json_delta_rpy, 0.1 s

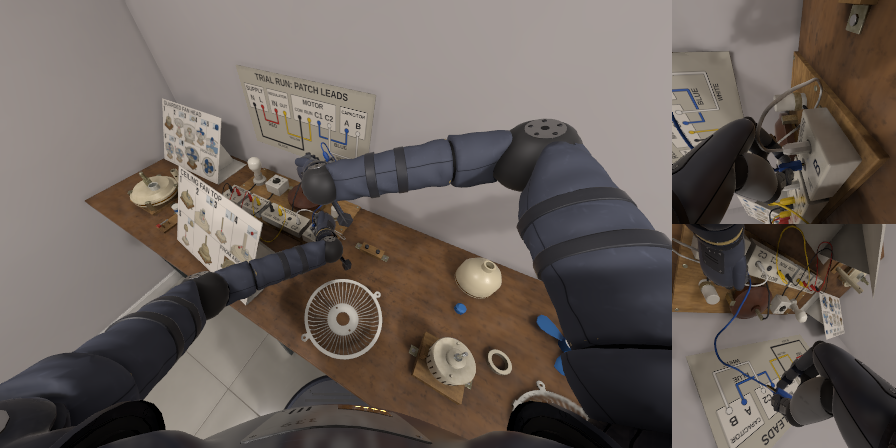R 643 23 357, 91 -39 -10, 27 78 -57, 0, tips 15 36 124, 16 58 126, 7 45 63, -10 43 56, -22 42 51. L 647 80 75, 46 64 -61, -85 51 -12, 0, tips 13 -39 122, 16 -60 126, 7 -45 63, -10 -43 56, -22 -41 51. Base. Head 0 50. Camera 126 0 712, 64 0 -76, 0 -100 0

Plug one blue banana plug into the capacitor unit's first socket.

{"left": {"position": {"x": 0.5, "y": 1.5, "z": -1.0}, "rotation": {"roll": 0.1, "pitch": -0.9, "yaw": 0.3}, "index": {"index_x": 0.6, "index_y": 1.4, "index_z": -1.2}}}
